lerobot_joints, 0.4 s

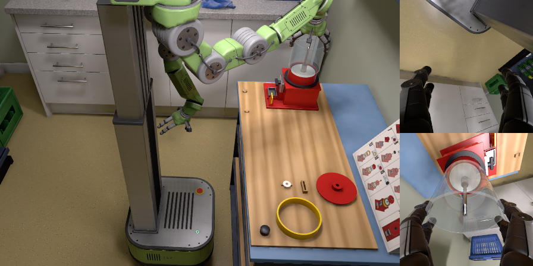R joints -35 34 47 33 53 -115 -88, 571 222 1144, 12 40 -91, -96 28 0, 121, tips 19 -71 147, 18 66 147, -18 66 148, -18 -71 146. L joints -3 -41 42 23 147 62 -150, -2 257 611, -44 24 -87, -80 -55 25, 126, tips 18 74 147, 18 -74 147, -18 -74 147, -18 74 147. Torso joints 830. Base. Camera 177 -1135 1939, -2 71 -70, 100 4 1
{"right_j1.pos": -34.5, "right_j2.pos": 33.6, "right_j3.pos": 47.0, "right_j4.pos": 33.0, "right_j5.pos": 53.5, "right_j6.pos": -114.8, "right_j7.pos": -87.7, "right_grip.pos": 96, "right_thumb_x.pos": 19.0, "right_thumb_y.pos": -70.9, "right_thumb_z.pos": 146.5, "right_index_x.pos": 18.4, "right_index_y.pos": 66.3, "right_index_z.pos": 147.4, "right_middle_x.pos": -18.4, "right_middle_y.pos": 65.9, "right_middle_z.pos": 147.6, "right_ring_x.pos": -18.4, "right_ring_y.pos": -70.6, "right_ring_z.pos": 146.4, "left_j1.pos": -2.8, "left_j2.pos": -40.6, "left_j3.pos": 42.3, "left_j4.pos": 23.2, "left_j5.pos": 147.3, "left_j6.pos": 62.3, "left_j7.pos": -150.2, "left_grip.pos": 100, "left_thumb_x.pos": 18.4, "left_thumb_y.pos": 74.0, "left_thumb_z.pos": 146.6, "left_index_x.pos": 18.4, "left_index_y.pos": -74.1, "left_index_z.pos": 146.5, "left_middle_x.pos": -18.4, "left_middle_y.pos": -74.1, "left_middle_z.pos": 146.5, "left_ring_x.pos": -18.4, "left_ring_y.pos": 74.1, "left_ring_z.pos": 146.5, "t1.pos": 830.2, "forward.pos": 0.0, "left.pos": 0.0, "turn_left.pos": 0.0}

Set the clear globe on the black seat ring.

{"right_j1.pos": -34.4, "right_j2.pos": 33.1, "right_j3.pos": 46.5, "right_j4.pos": 33.2, "right_j5.pos": 53.1, "right_j6.pos": -113.9, "right_j7.pos": -88.1, "right_grip.pos": 84, "right_thumb_x.pos": 18.9, "right_thumb_y.pos": -63.0, "right_thumb_z.pos": 148.8, "right_index_x.pos": 18.4, "right_index_y.pos": 45.2, "right_index_z.pos": 150.5, "right_middle_x.pos": -18.4, "right_middle_y.pos": 45.1, "right_middle_z.pos": 151.4, "right_ring_x.pos": -18.4, "right_ring_y.pos": -42.7, "right_ring_z.pos": 151.4, "left_j1.pos": -2.8, "left_j2.pos": -40.6, "left_j3.pos": 42.3, "left_j4.pos": 23.2, "left_j5.pos": 147.3, "left_j6.pos": 62.3, "left_j7.pos": -150.2, "left_grip.pos": 100, "left_thumb_x.pos": 18.4, "left_thumb_y.pos": 74.0, "left_thumb_z.pos": 146.6, "left_index_x.pos": 18.4, "left_index_y.pos": -74.1, "left_index_z.pos": 146.5, "left_middle_x.pos": -18.4, "left_middle_y.pos": -74.1, "left_middle_z.pos": 146.5, "left_ring_x.pos": -18.4, "left_ring_y.pos": 74.1, "left_ring_z.pos": 146.5, "t1.pos": 830.3, "forward.pos": 0.0, "left.pos": 0.0, "turn_left.pos": 0.0}
